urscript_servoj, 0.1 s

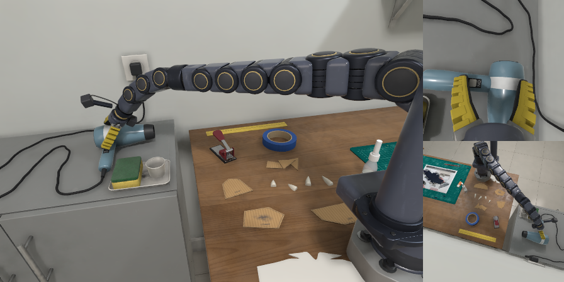R joints -38 33 -7 0 13 14 128, 441 589 70, 27 64 -72, 94 1 35, 66. Camera -244 365 413, 85 -10 -51, -15 -99 -5
servoj([-0.6694, 0.5678, -0.1306, -0.0062, 0.2230, 0.2431, 2.2362])
rq_move(64)

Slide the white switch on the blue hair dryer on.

servoj([-0.6220, 0.5359, -0.1582, 0.0293, 0.2615, 0.2292, 2.2294])
rq_move(1)
